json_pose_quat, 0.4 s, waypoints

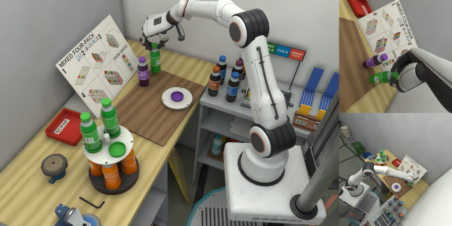R 503 -601 199, 4 -35 -94, 100 3 3, 21, tips 22 46 176, 34 89 177, 9 88 178, -14 58 84, -30 58 76. Camera 360 670 1125, 4 -67 -74, -100 -6 0
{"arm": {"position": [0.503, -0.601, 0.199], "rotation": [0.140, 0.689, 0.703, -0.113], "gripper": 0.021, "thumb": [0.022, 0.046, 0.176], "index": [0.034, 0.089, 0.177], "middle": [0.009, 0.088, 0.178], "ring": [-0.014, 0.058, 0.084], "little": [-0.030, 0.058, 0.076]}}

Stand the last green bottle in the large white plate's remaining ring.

{"arm": {"position": [0.503, -0.601, 0.209], "rotation": [0.139, 0.689, 0.702, -0.113], "gripper": 0.006, "thumb": [0.023, 0.070, 0.168], "index": [0.032, 0.078, 0.174], "middle": [0.008, 0.076, 0.173], "ring": [-0.015, 0.060, 0.080], "little": [-0.030, 0.059, 0.072]}}
